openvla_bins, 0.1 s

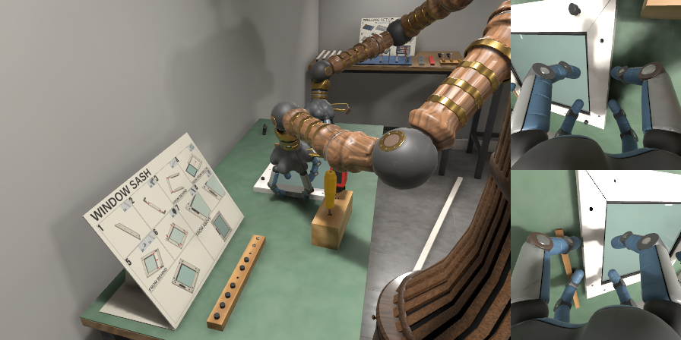R 232 -92 1483, -6 99 15, -90 1 -43, 84, tips 0 -52 179, 51 0 179, 0 51 179, -51 0 179. L 131 47 1231, 17 68 71, 45 59 -67, 84, tips 0 52 179, 52 0 179, 0 -52 179, -52 0 179. Base. Camera 653, -6 -89 -46

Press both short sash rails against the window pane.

128 130 127 128 128 128 110 128 128 128 128 128 128 128 128 128 128 128 128 128 128 130 128 128 128 110 128 128 128 128 128 128 128 128 128 128 128 128 128 128 128
